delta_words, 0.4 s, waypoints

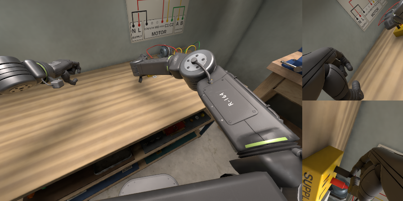R -11 380 633, 68 40 62, -67 0 74, 0, tips 10 33 89, 16 44 92, 6 38 53, -8 34 48, -18 34 44. L -301 284 366, 5 92 39, -11 39 -91, 14, tips 14 -21 90, 15 -58 92, 5 -37 63, -8 -33 55, -18 -33 50. Base. Head -8 50. Camera 449, 0 77 64, 100 0 0

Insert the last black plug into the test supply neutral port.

R right 1 down 1 tipaway 0 open 3t504492502i499509499m500500505r499501505l500499503 L down 1 away 1 tipaway 0 open 1t500500500i500500500m500500500l500500500 B500500500
